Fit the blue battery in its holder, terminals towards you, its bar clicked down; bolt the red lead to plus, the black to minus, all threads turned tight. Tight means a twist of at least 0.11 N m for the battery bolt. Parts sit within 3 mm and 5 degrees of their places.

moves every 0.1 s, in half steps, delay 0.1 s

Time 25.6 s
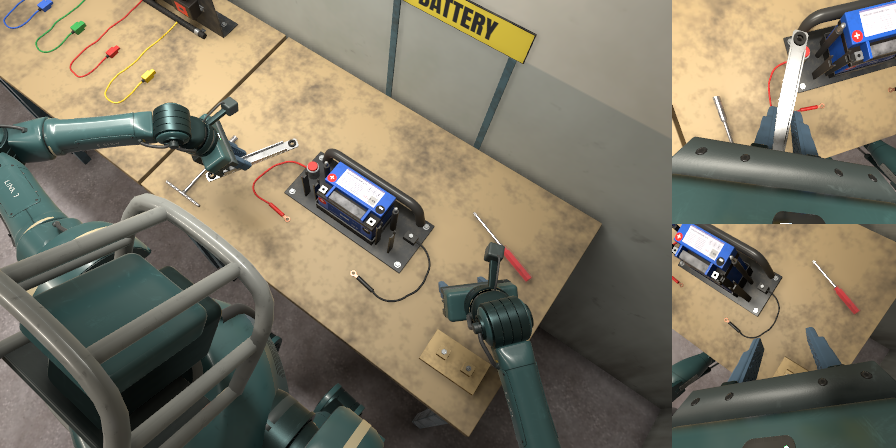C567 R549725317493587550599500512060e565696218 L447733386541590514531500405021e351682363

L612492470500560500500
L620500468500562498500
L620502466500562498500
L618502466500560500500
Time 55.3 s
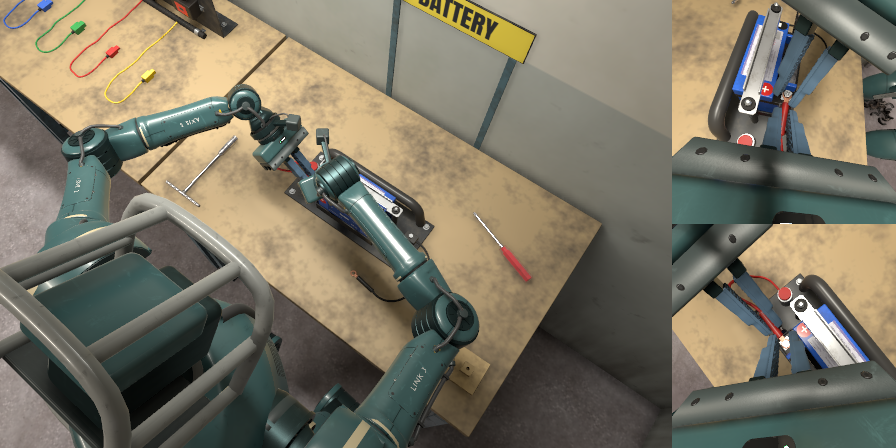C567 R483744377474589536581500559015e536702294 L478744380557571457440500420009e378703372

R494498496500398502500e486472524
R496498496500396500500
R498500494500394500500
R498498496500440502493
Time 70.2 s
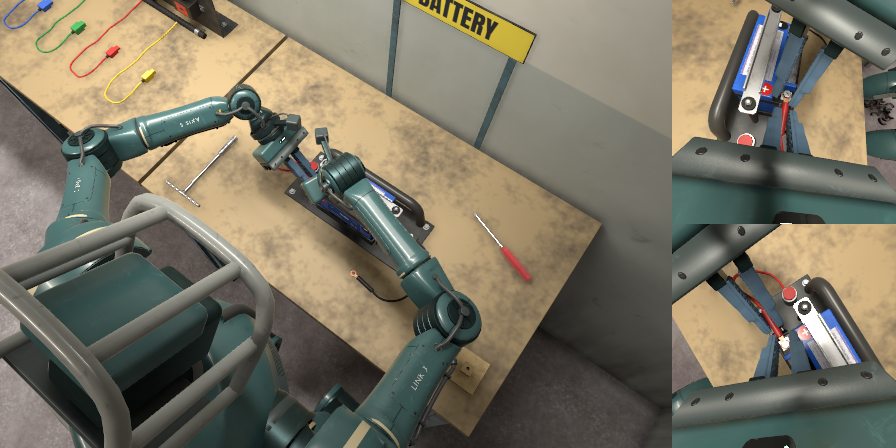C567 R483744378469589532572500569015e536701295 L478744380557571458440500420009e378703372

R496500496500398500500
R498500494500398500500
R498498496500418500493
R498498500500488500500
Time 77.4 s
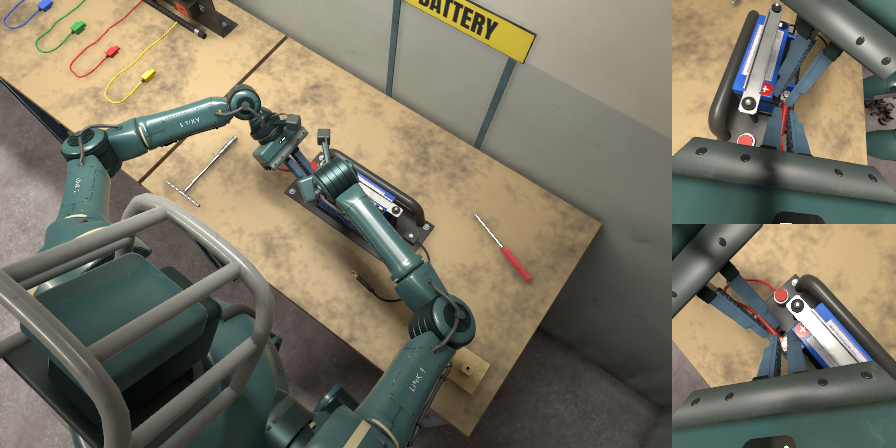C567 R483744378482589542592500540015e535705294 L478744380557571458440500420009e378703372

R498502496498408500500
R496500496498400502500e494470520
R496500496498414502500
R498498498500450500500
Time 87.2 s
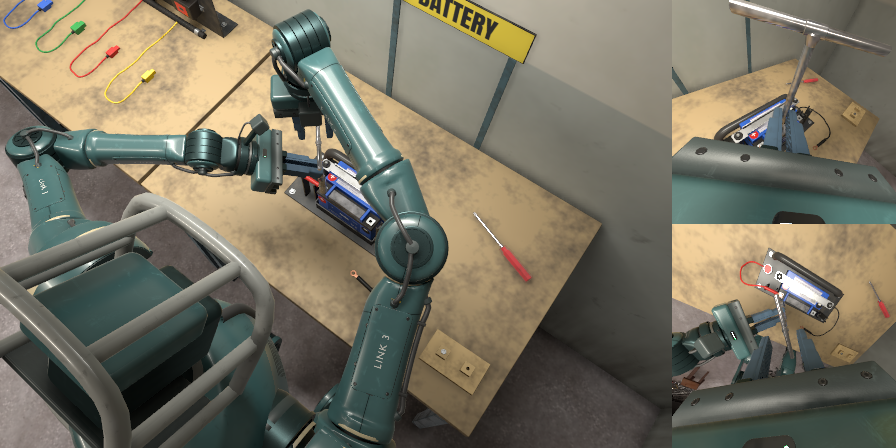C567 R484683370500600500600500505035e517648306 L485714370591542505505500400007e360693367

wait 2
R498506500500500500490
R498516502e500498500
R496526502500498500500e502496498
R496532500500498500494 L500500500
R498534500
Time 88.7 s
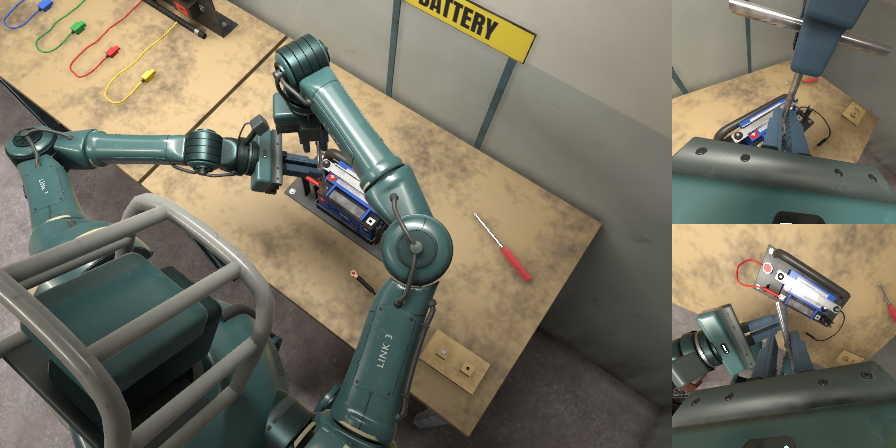C567 R483694371500600500600500506019e520651306 L485714370591542505505500400007e360693367

hold
hold
hold
hold
hold
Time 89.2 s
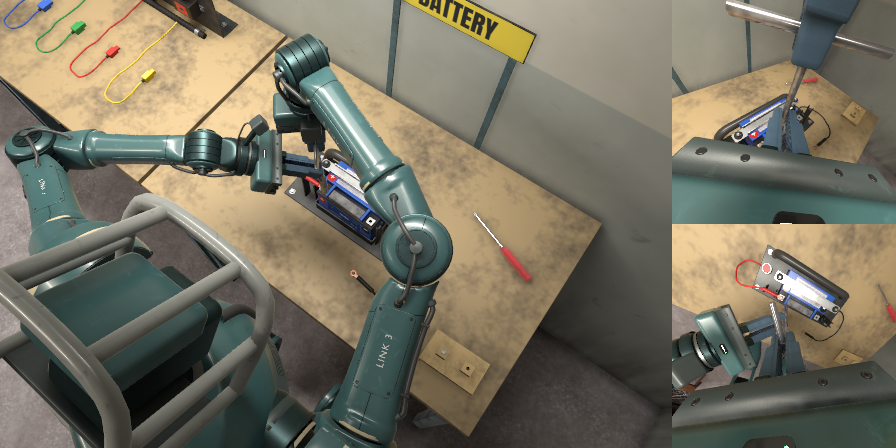C567 R484694371501600500600499506007e520651306 L485714370591542505505500400007e360693367

hold
L500500500500500500523
hold
hold
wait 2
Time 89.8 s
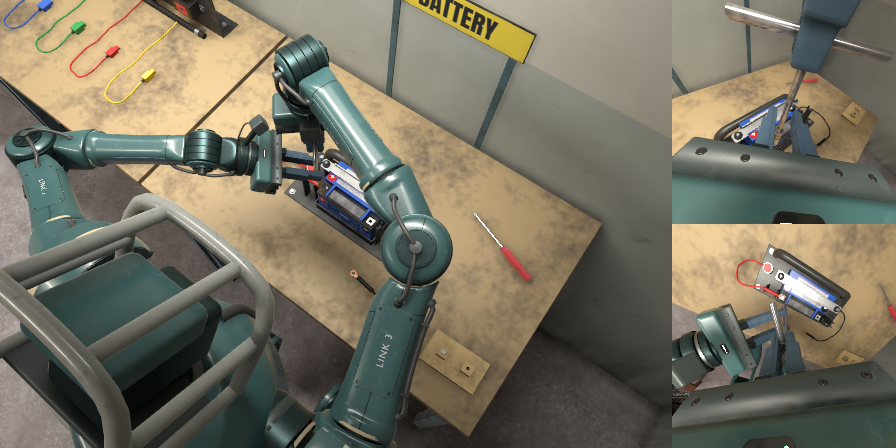C567 R483694371500600500600500506007e520651306 L485714370591542505505500400029e360693367

R500498500
hold
L498500500
L488494500
L470486498
L452478498
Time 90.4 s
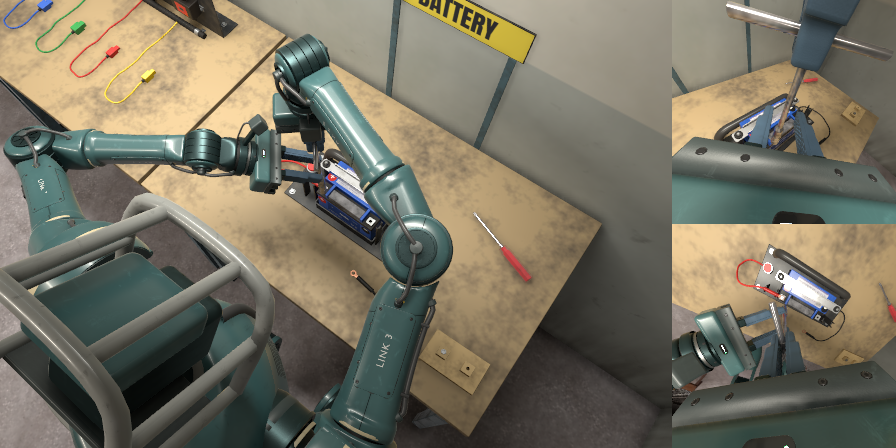C567 R483694371500600500600500506007e520651306 L483713370591542505505500400030e356690366

L442472496
L446474496
L458480498
L476488498
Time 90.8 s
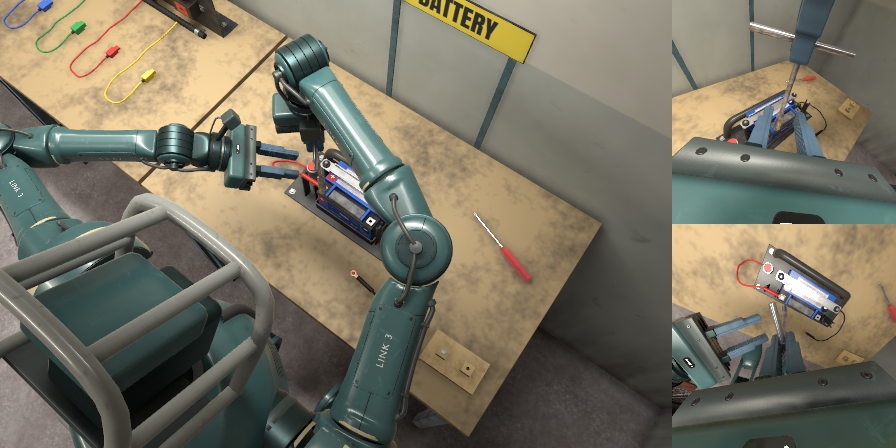C567 R483694371500600500600500506007e520651306 L471708369591542505506500400030e346679359

L490494500
hold
L500500500
hold
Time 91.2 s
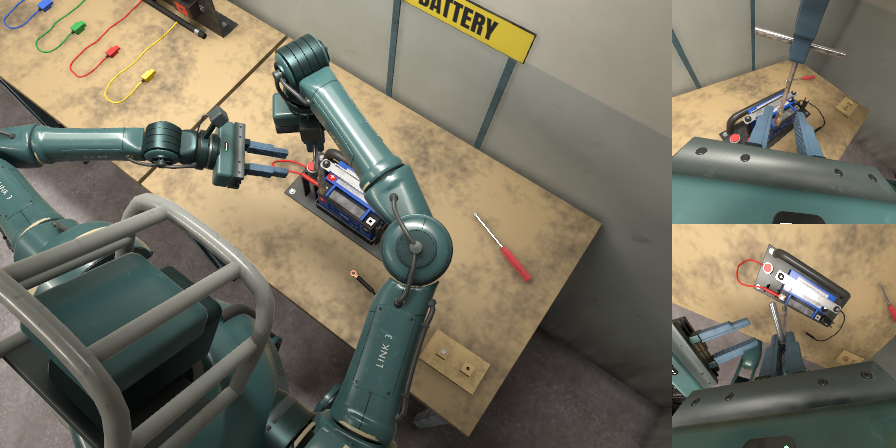C567 R483694371500600500600500506007e520651306 L469707369591542505505500400030e345677358

R500502498502494498500
R500508496506484498500
R498514492510474498500
R496518490514466498500
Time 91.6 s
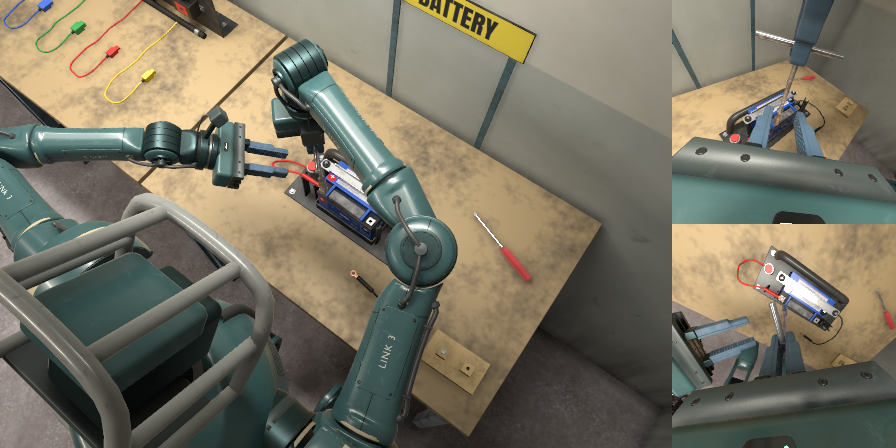C567 R483696370501600505599498517007e523652305 L469707369591542505505500400030e345677358

R496520490514462496500
R496520490514462496500
R496518492512470496500
R498516496506482498500
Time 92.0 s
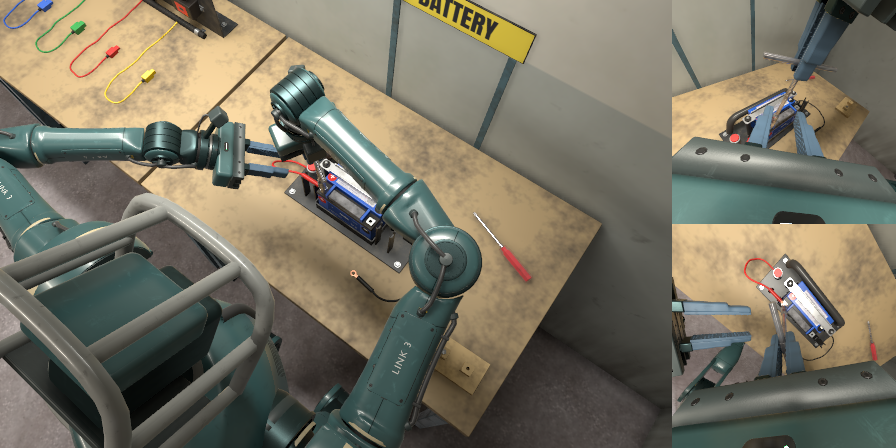C567 R482700368501599516591492541007e529653302 L469707369591542505505500400030e345677358

R498514498502492500500
R498510500
R500510502
R500514502
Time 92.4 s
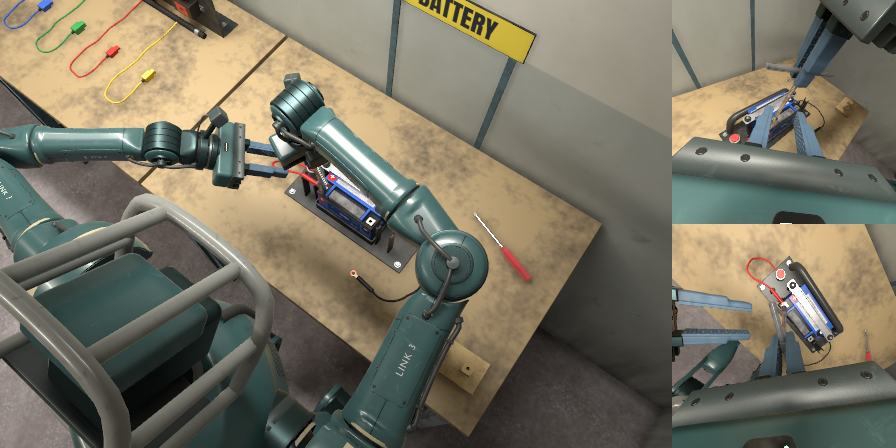C567 R482701368501599517589491544007e530654302 L469706369591542505505501400030e345677358

R500518502
R500520502
hold
hold
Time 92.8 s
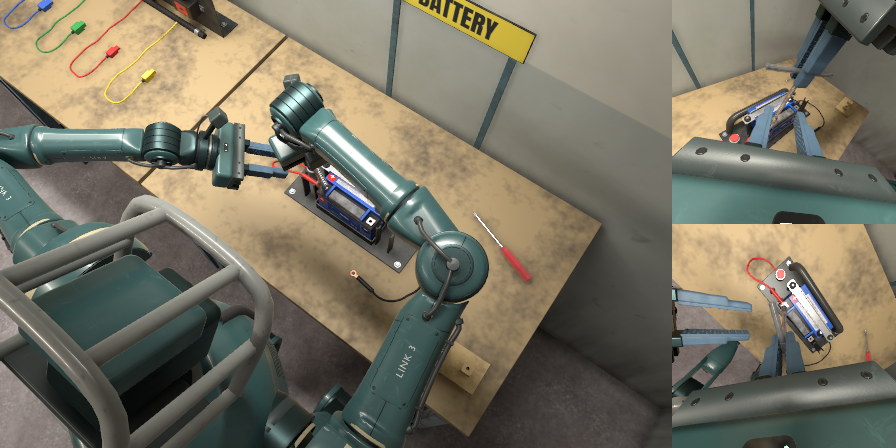C567 R482701367501598518589491544007e530654302 L469706368591542505505501400030e345677358

R500514506
R500508508
R500504510
R500504510
R500504512
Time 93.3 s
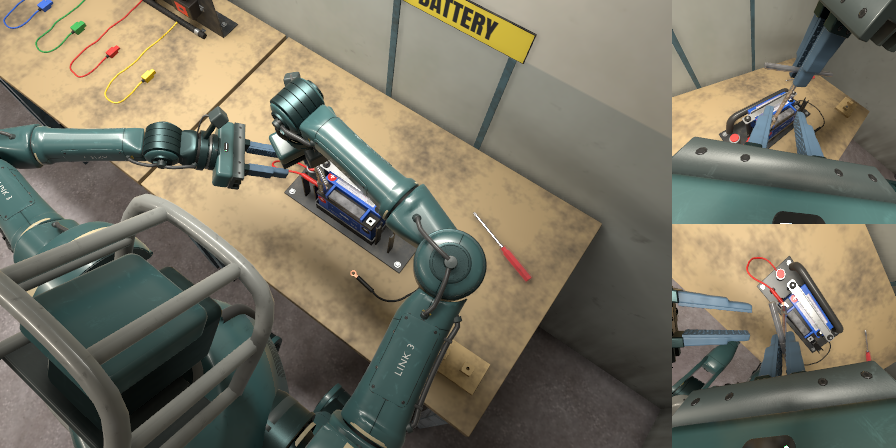C567 R482701368501599516589492544007e529654303 L469707369591542505505500400030e345677358

R500504512502498500500
R502504512
R502504510500496500500
hold
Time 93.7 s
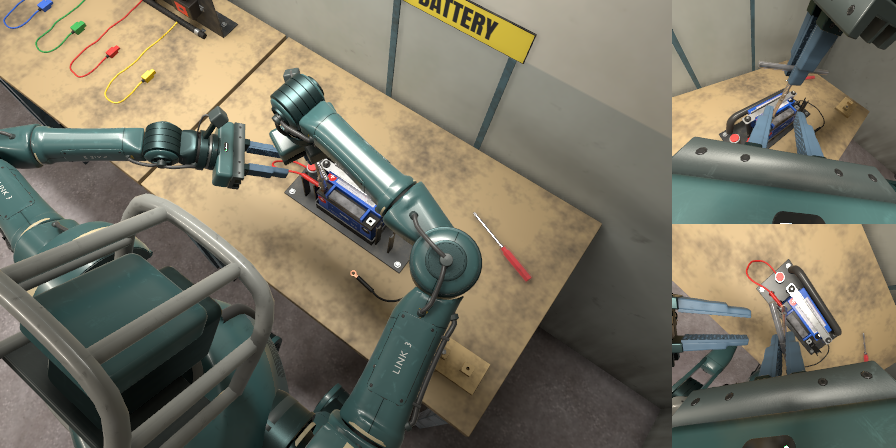C567 R482702370501599516589491546007e528655303 L469707369591542505505500400030e345677358

R500498506
R498498506502506502500
R496498510498512502500
R496498514494508502500
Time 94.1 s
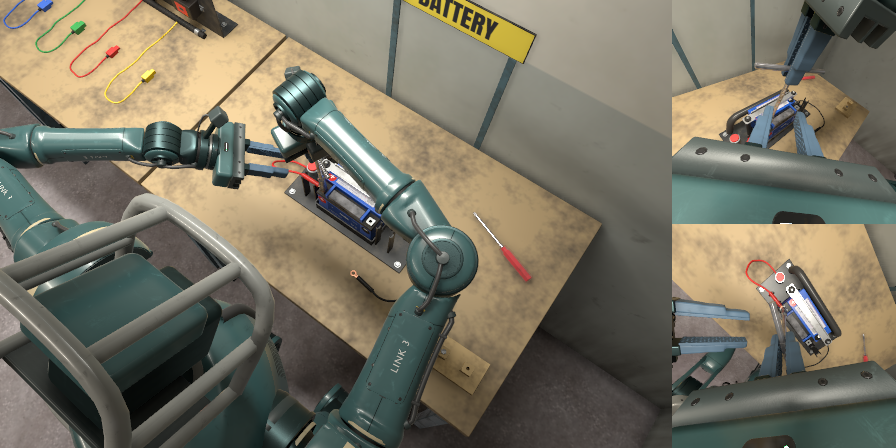C567 R482702371501599515589493544007e526655304 L469707369591542505505500400030e345677358

R500498518490498500500
R502498520486494500500
R502500518486496502500
R502500512488498502500
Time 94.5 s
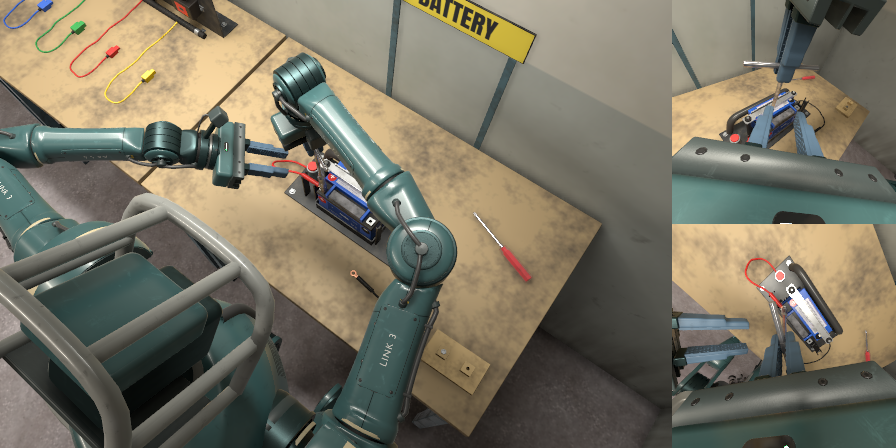C567 R482702375501600506589497545007e518656308 L469707369591542505505500400030e345677358

R500500508490500500500
hold
hold
hold
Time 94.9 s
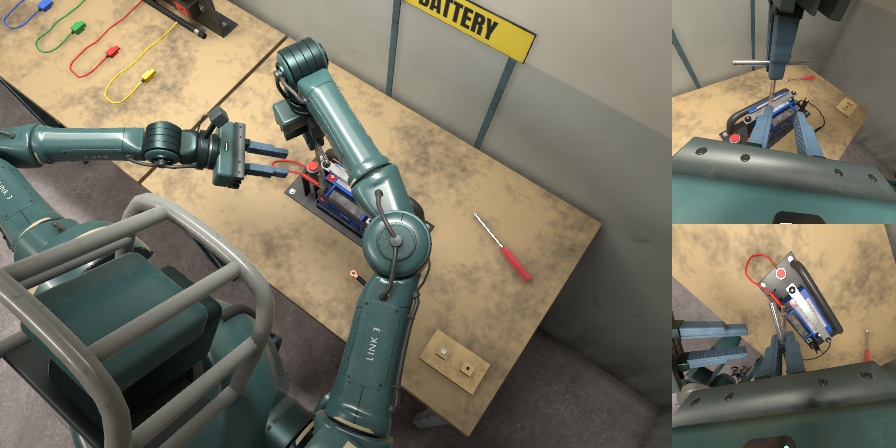C567 R482702377500600501589499545007e514656309 L469707369591542505505500400030e345677358

hold
hold
R500500498498522500500
R500500498498544500500
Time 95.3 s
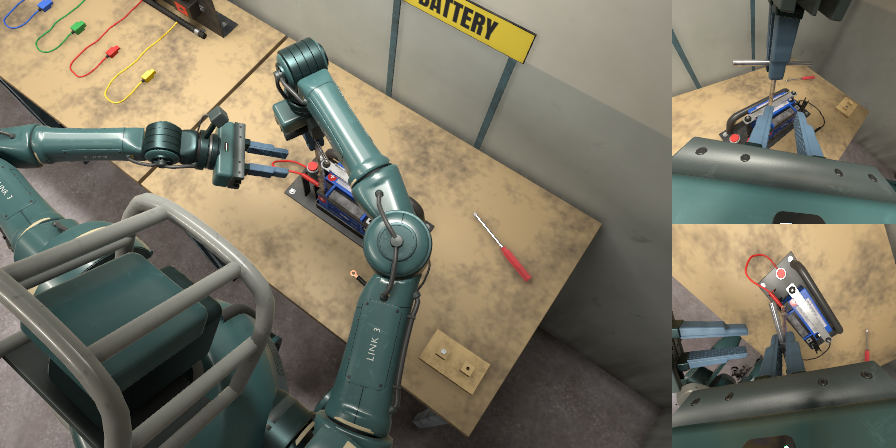C567 R482702377500600501590500544007e514656309 L469707369591542505505500400030e345677358

R500500498498552500500
R500500498498552500500
R500500498498552500500
R500500498498552500500
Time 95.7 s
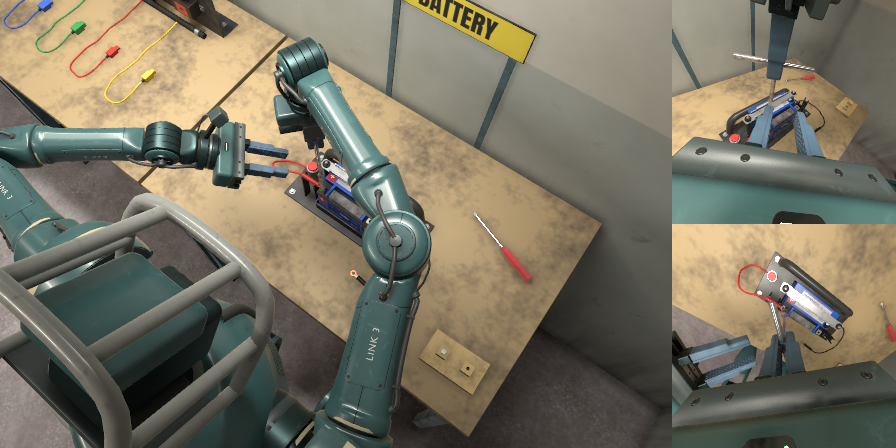C567 R483702377500600501600500507007e514656309 L469707369591542505505500400030e345677358

R498500498498554502500
R498500498500554502500
R498500498500554502500
R500500500498552502500
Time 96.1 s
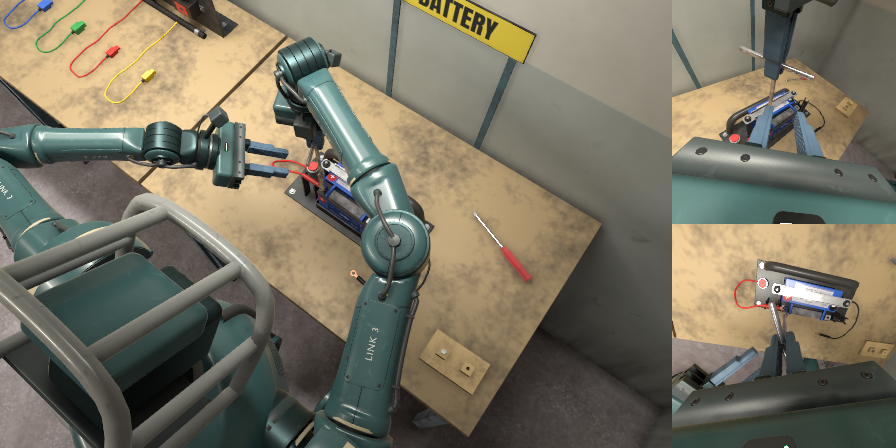C567 R483702377500600501595500469007e514655309 L469707369591542505505500400030e345677358

R500500500498542502500
R498500500500532500500
R498500500500522500500
R498500500500514502500
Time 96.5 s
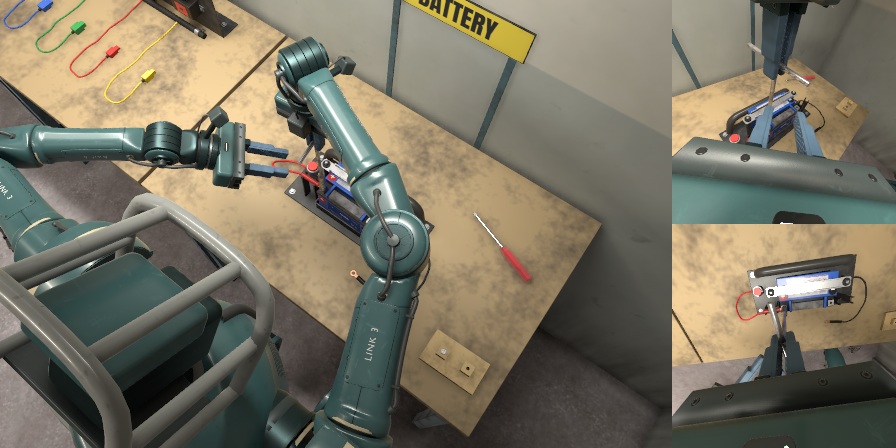C567 R483702377501600500583500445007e514655309 L469707369591542505505500400030e345677358

R498500500500510502500
R498500500500510502500
R498500500500512502500
R498500500500512502500
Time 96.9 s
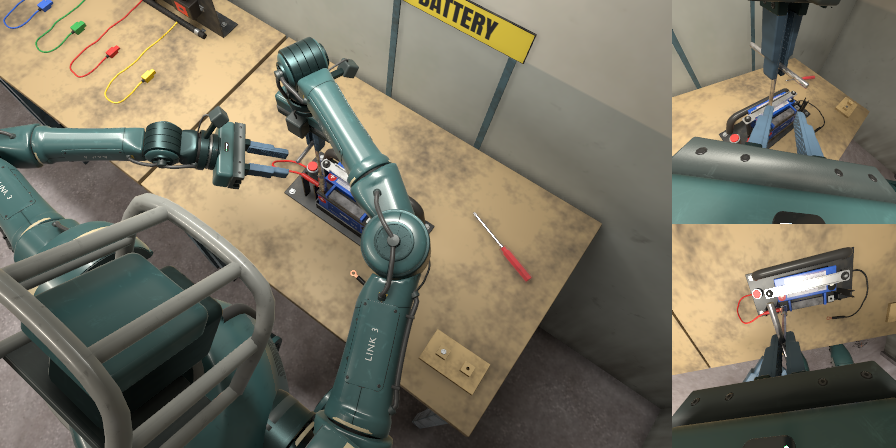C567 R483702377500600500580500440007e514655309 L469707369591542505505500400030e345677358

R498500500500510502500
R498500502500510500500
R498500502500512500500
R498500500500512502500
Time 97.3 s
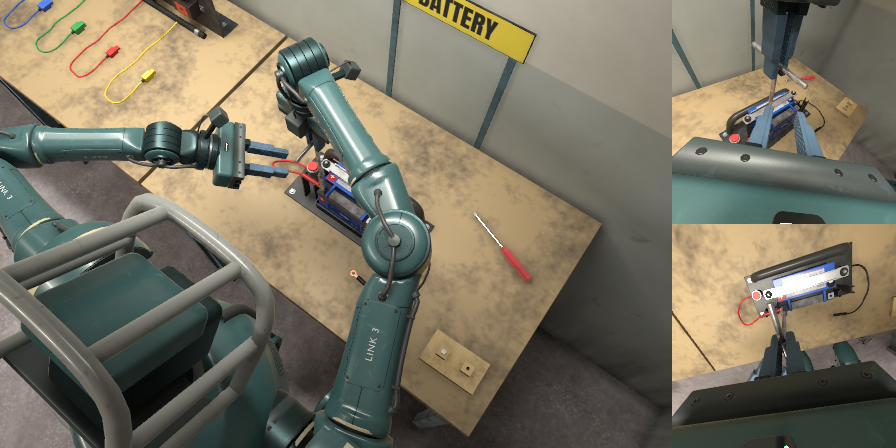C567 R483702377501600500576500435007e514655309 L469707369591542505505500400030e345677358

R498500500500512502500
R498500500500510502500
R498500502500510502500
R498500502500512502500
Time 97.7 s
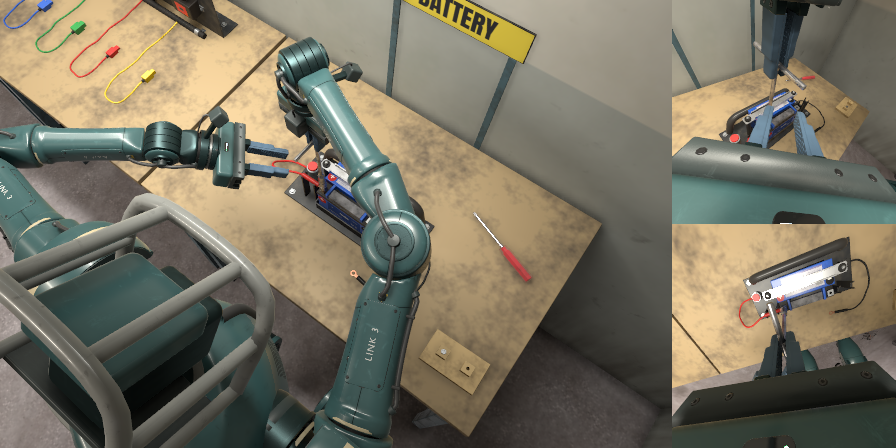C567 R483702377500600500572500431007e514655309 L469707369591542505505500400030e345677358

R498500500500512500500
R496500500500512500500
R498500502500512502500
R498500502500512502500
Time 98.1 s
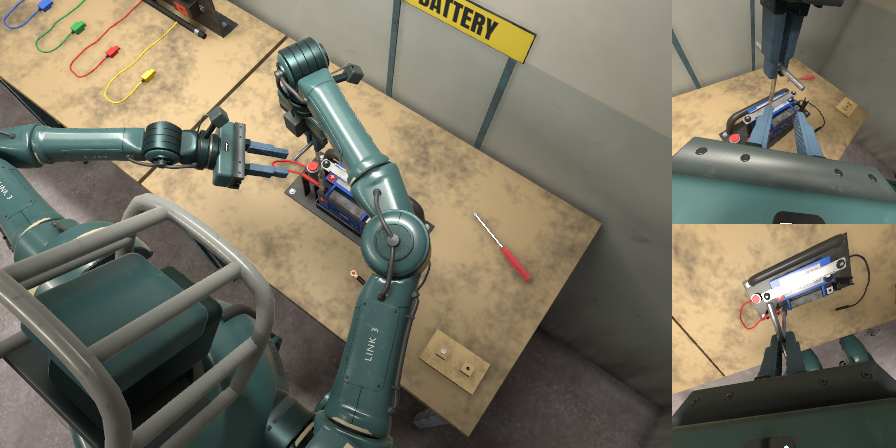C567 R483702377501600500568500427007e514655309 L469707369591542505505500400030e345677358

R498500500500512502500
R500500500500500500500
hold
hold
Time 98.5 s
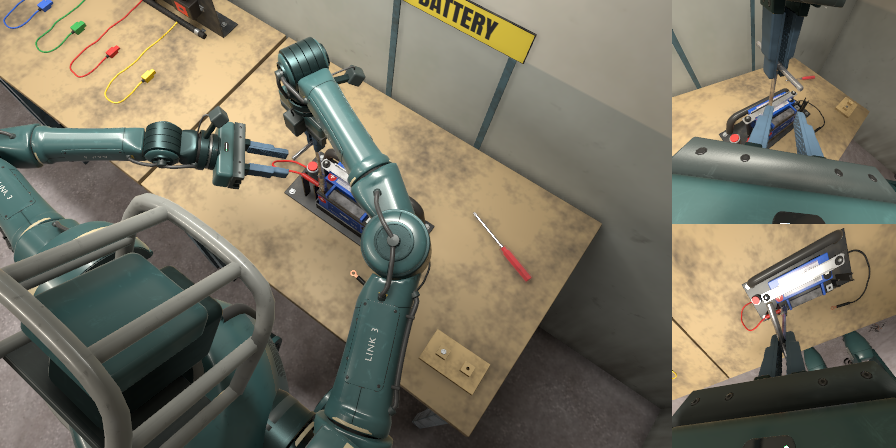C567 R483702377500600500567500426007e514655309 L469707369591542505505500400030e345677358

hold
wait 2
R500500500500496500500
R500500500500490500500
R500498502500488500500
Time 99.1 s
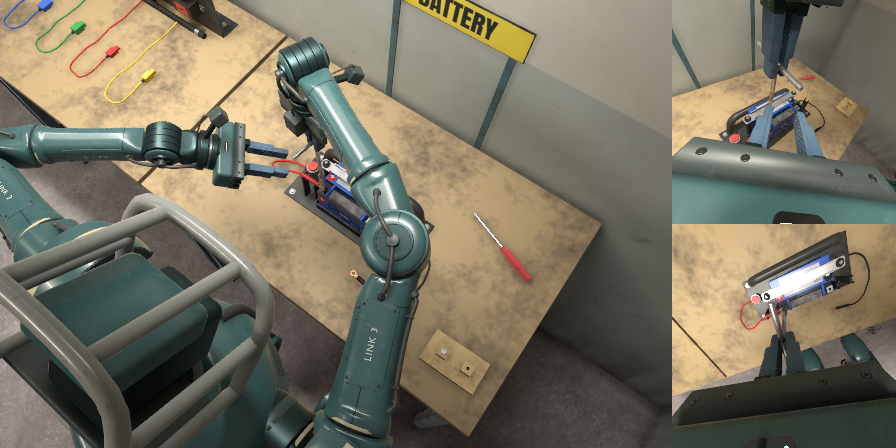C567 R483702377500600500570500428007e514655309 L469707369591542505505500400030e345677358

R500492500
R500490500
R500488500
hold
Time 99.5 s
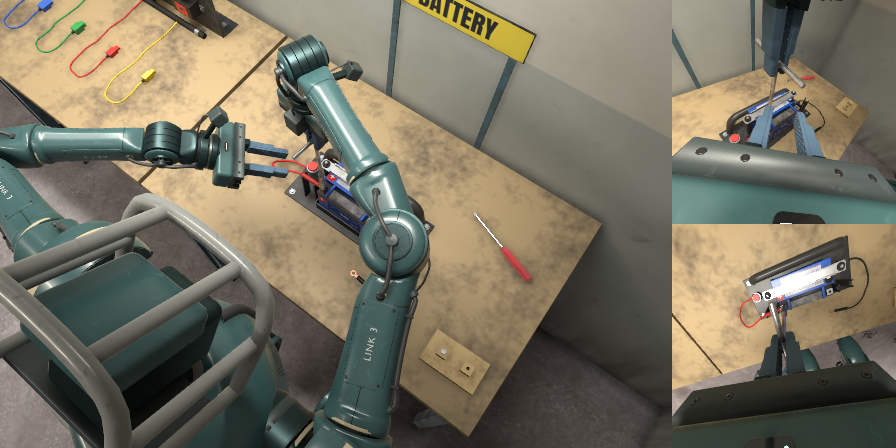C567 R483700377500600500572500430007e513654309 L469707369591542505505500400030e345677358

R500496500
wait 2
R500498500500498500500
R500492498500492500500
R500486494500482500500
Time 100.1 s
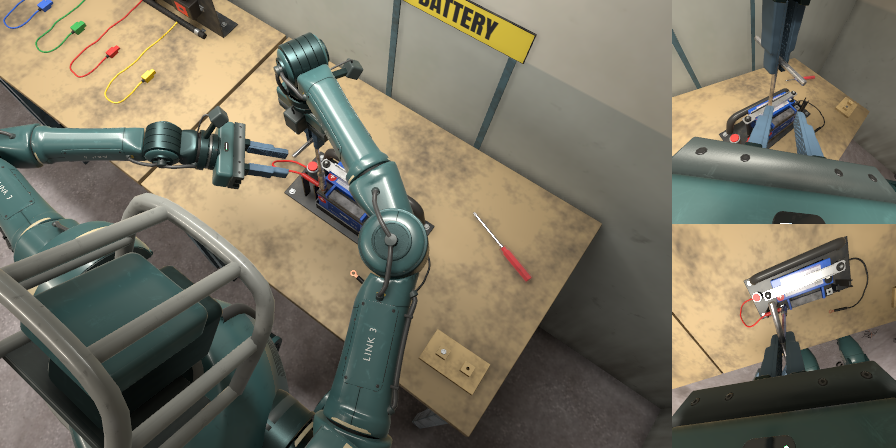C567 R483700377500600500573500431007e513654309 L469707369591542505505500400030e345677358

R500484488500458500500
R502482482500434500500 L502500500
R502482480500420500500 L514506500
R502484480498422500500 L528514502
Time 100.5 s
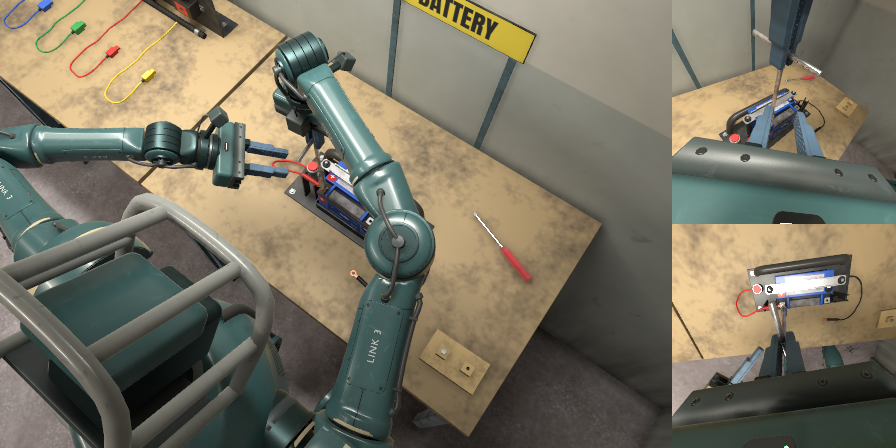C567 R483696374500600501592500462007e517652307 L470707369591542505505500400030e346678359

R500488484498434500500 L546522504
R500490488500452500500 L556526504500500500496
R500496492500474500500 L552524502
L540520502
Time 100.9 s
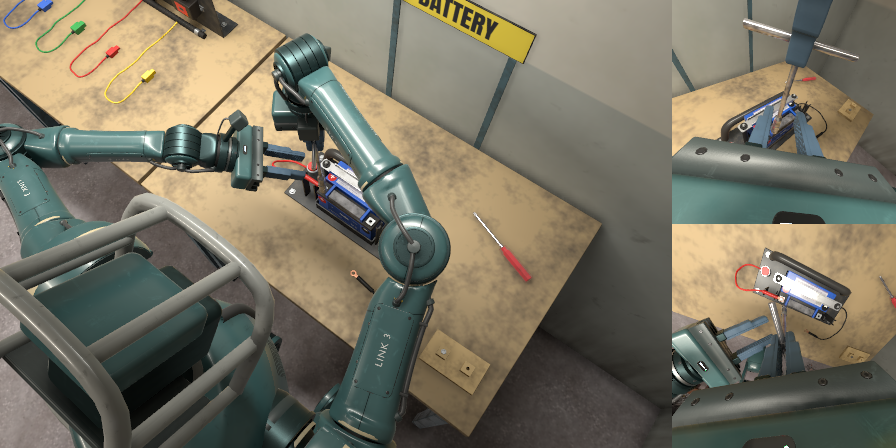C567 R483694371500600501600500505007e520651306 L480711369591542505505500400026e356690365

L526512502
L514506500500500500474
L506504500
R500498500 L502502500
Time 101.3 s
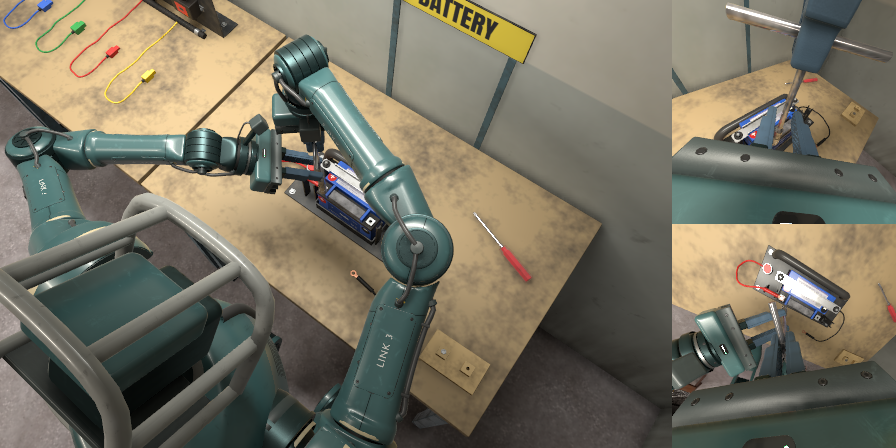C567 R483694371500600501600500506007e520651306 L485714370591542505505500400013e360694367

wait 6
R500496500
hold
hold
hold
R500498500500500500519
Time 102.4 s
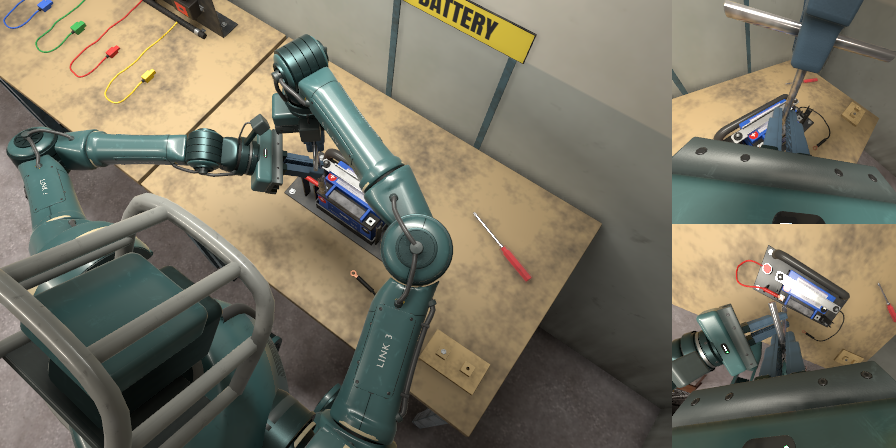C567 R483694371500600501600500506007e520651306 L485714370591542505505500400007e360694367

hold
hold
hold
hold
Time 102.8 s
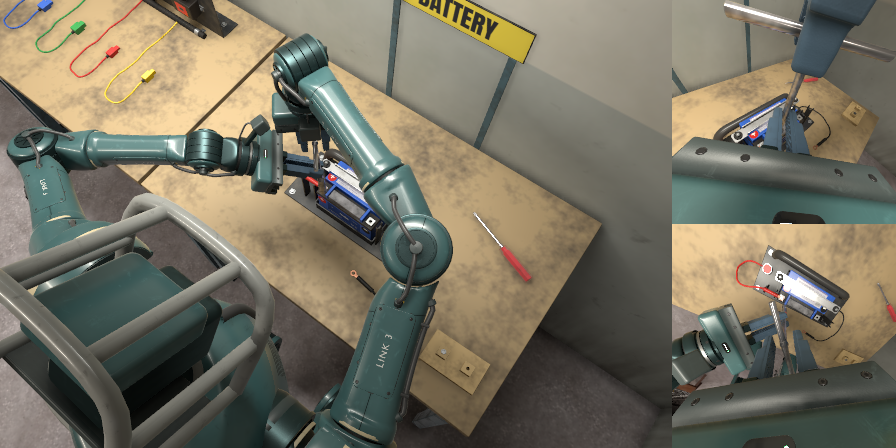C567 R483693371500600501600500506026e520651306 L485714370591542505505500400007e360694367

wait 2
R500498500
R500490500
R500478500
R506468500502500502500 L494498500
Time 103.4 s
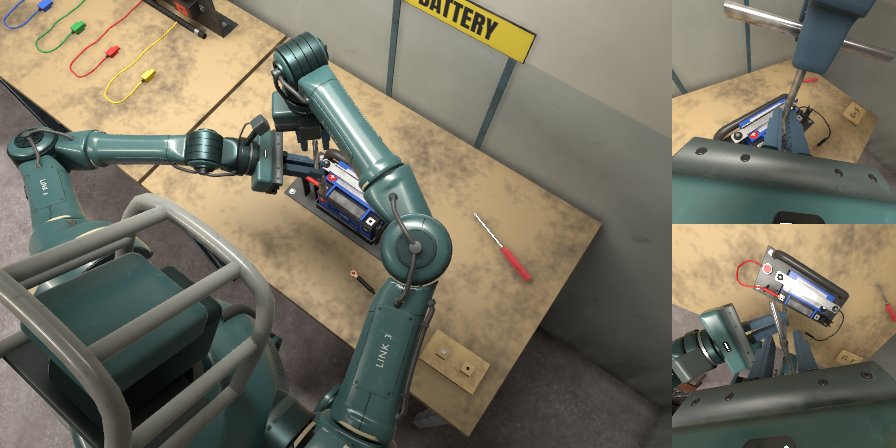C567 R483691371500600501600500506026e519650306 L485714370591542505505500400007e360694367

R520460500506498502500 L484498500
R542468500512496502506 L470498500504500502500
R564486500518496502500 L456498504510502506500
R578514498524494504500 L448500510522508510500
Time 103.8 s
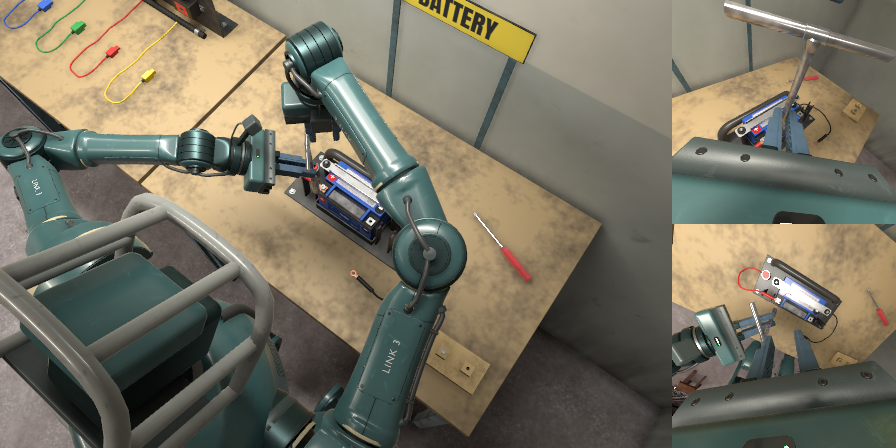C567 R492685371499600509600500508032e527648302 L479714370590544506505504400007e354689364

R582542494528492504500 L446502518536514518500
R576570486530490506500 L448502524546518522500
R564588478530490506500 L450504526548518524500
R556600474530492506500 L450506528550520526500
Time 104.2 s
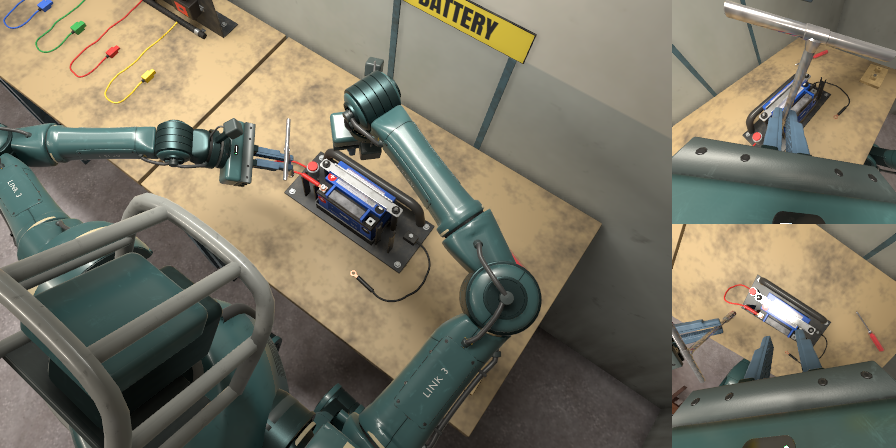C567 R508699368494595531599501514032e549658288 L468714375583554511490534406007e347680360

R550602474532492506500 L448508528550522528500
R546596474530490506500 L450510528548526528500
R542586476526492504500 L450512528546528530500
R534566482520494504500 L450516528544528530500
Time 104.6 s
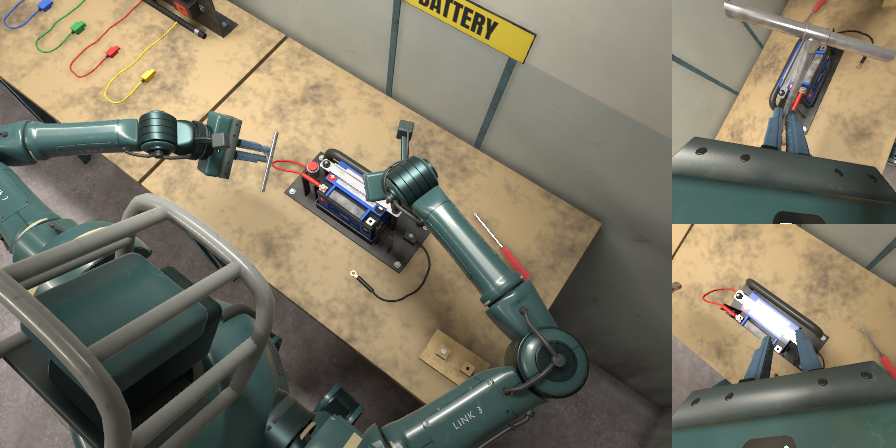C567 R519719363489586550598501520032e563673271 L457717380573565518465560428007e343674355

R522544488514496502500 L448520528544530530500
R512522494508498500500 L448524528540532532500
R504510498 L448528528538534532500
L450532528538536534500
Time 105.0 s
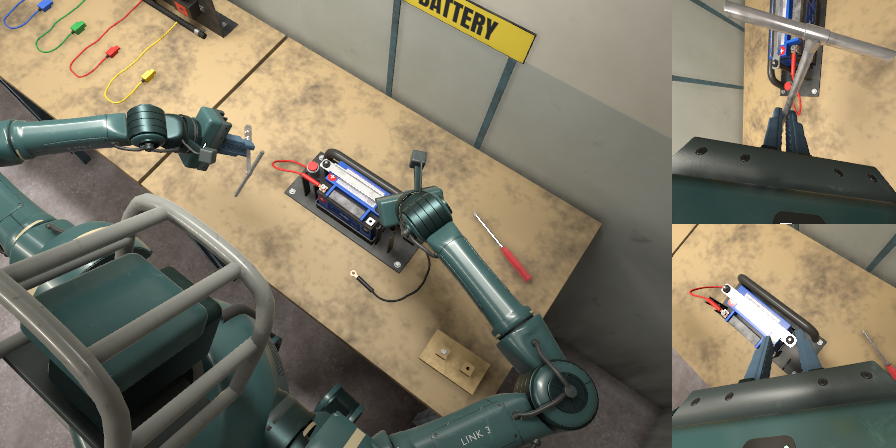C567 R522726361487582556597500522032e565678265 L446722387562575524437566460007e340670352

L450536528536536534500
L448540528534538534500
L448544528532540534500
L450546528530540534500
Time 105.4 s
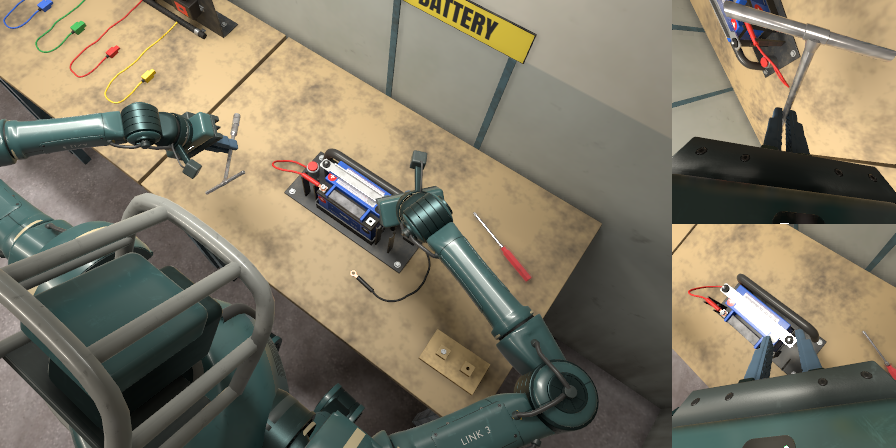C567 R522726361487582556597500522032e565678265 L435730393550582528415553497007e339668350

L448552526528542536500
L448558526526542536500
L448562528524542536500
L452566528522542536500
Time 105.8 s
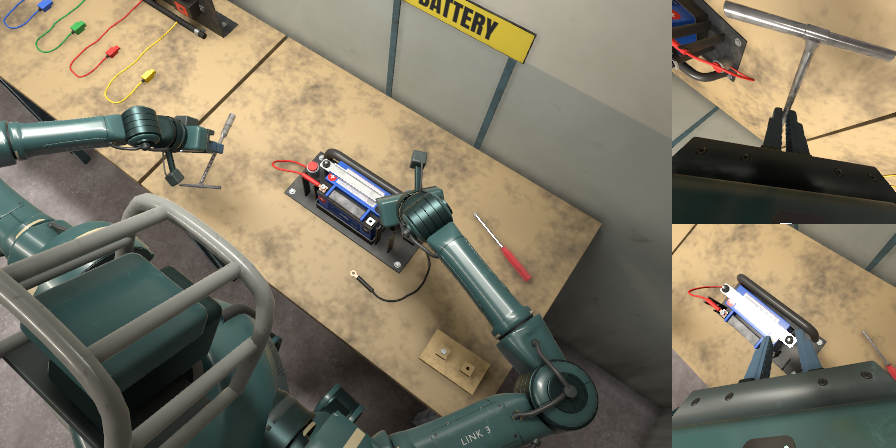C567 R522726361487582556597500522032e565678265 L424743399537587532409526533007e339669351

L454570524522542534500
L460570520518536528500
L472566514512524520500
L484558508508514512500
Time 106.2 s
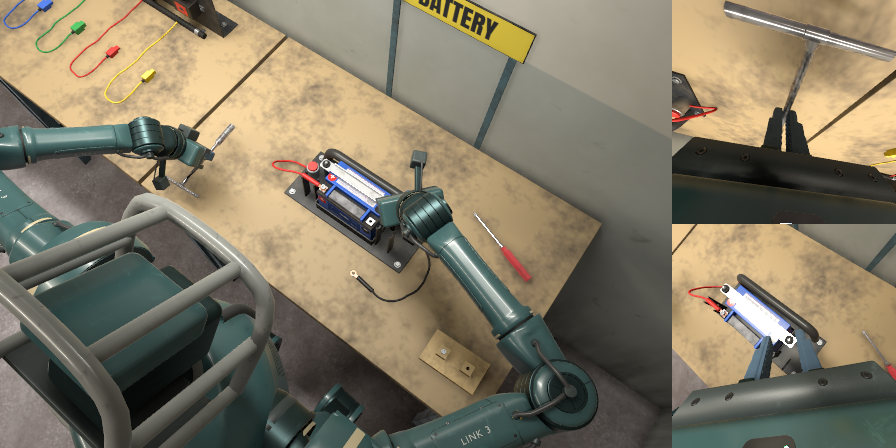C567 R522726361487582556597500522032e565678265 L415758403527590535418502558007e341674354

L494548502
L498534500
L500522500
L500512500
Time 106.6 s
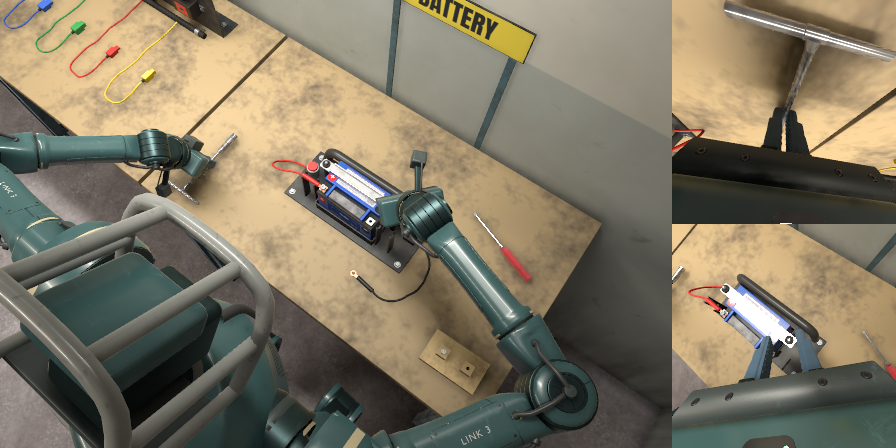C567 R522726361487582556597500522032e565678265 L415766404526590536420499560007e343678355

L500506500
L500504500500500500517
hold
hold
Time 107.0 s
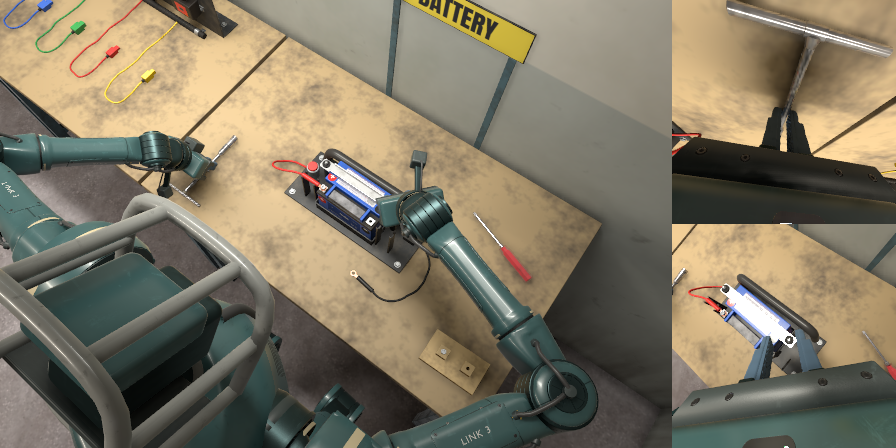C567 R522726361487582556597500522032e565678265 L415768404526590536420500560018e343678355

hold
hold
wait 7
R506504490 L500492500
R516508474500498502500 L502484498
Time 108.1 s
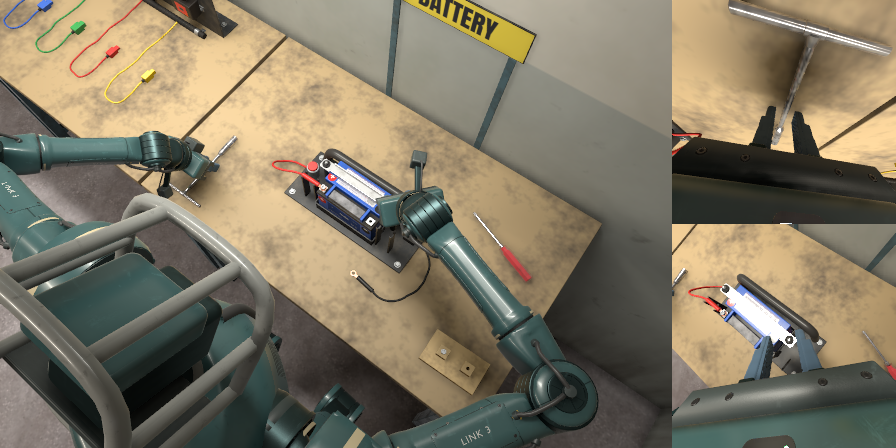C567 R522726360487582556597500522032e566678264 L415767404526590536420500560024e343678355

R530514450500496502500 L508472494498498498500
R542518428500494500500 L514466486494494496496
R552522412500494500500 L532464470490488494500
R556524402500494500500e514496388 L552470454486482490500
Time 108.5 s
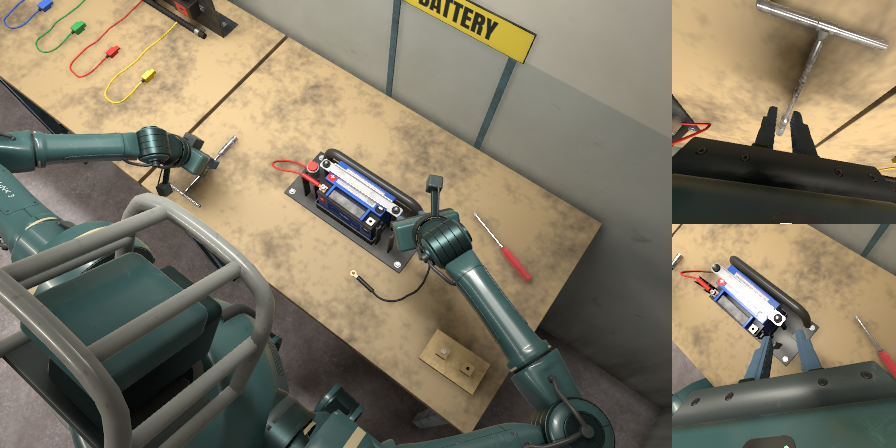C567 R531729346485582556597500526032e570680247 L418760400527590533417504556020e342676355

R560528396498494500500 L574480436480474486500
R560526396500492500500 L588488424476470484500
R560528398500492502500 L594492418474468482500e538550530
R560528398498494502500 L596494418474466482500
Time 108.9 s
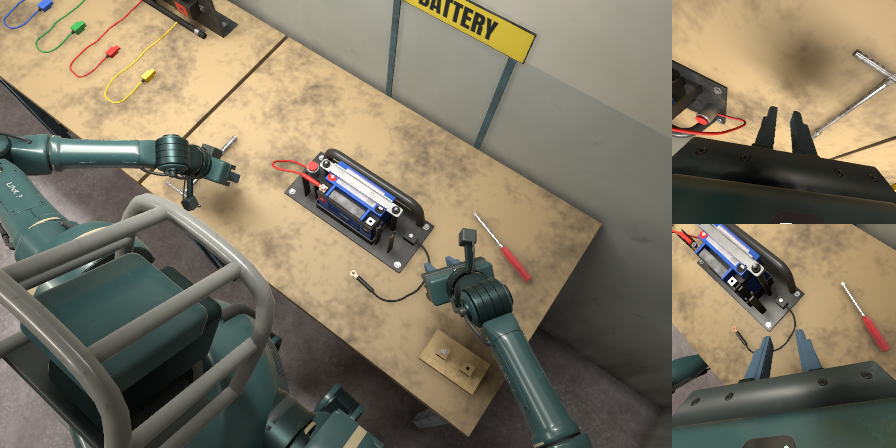C567 R544735324482582555595500530032e569679221 L436757385531592524409522535020e348684359

R560526398498494500500 L598492418474466482500
R560526398500492500500 L596492416474468480500
R562526398500492500500 L596492418474468480500
R562528398500492500500 L596492418472468482500
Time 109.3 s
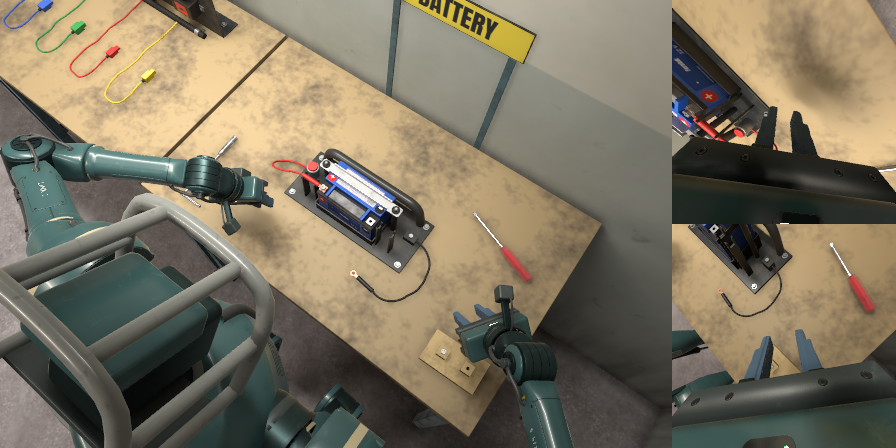C567 R557741301480582554594501535032e562676200 L456755367539591515408539507020e360699365

R554524408500494500500 L596492418470468484500
R546520420500494500500 L596492418468470484500
R532514444 L594492420466474486500
R520510466 L592492420464476488500
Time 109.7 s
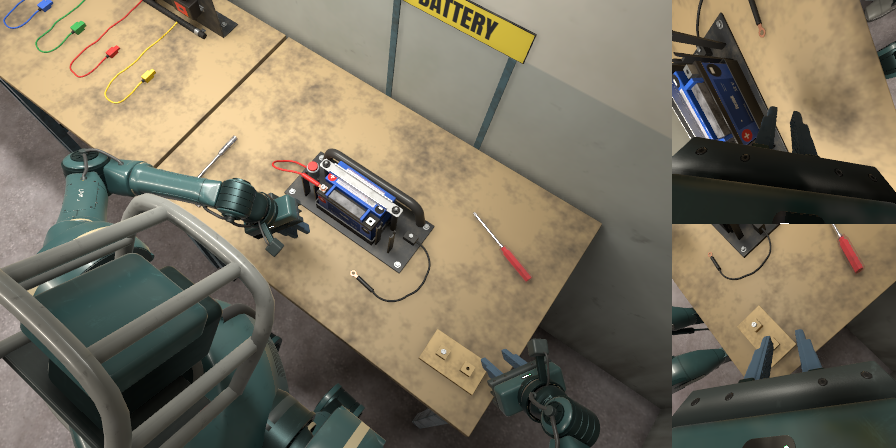C567 R567745284478582553592500538032e555673189 L477753349547588503415547477020e379715366

R510506484498498500500 L592492420462476490500
L594490420462478490500
L594490420462478490500
L594490420462478492500
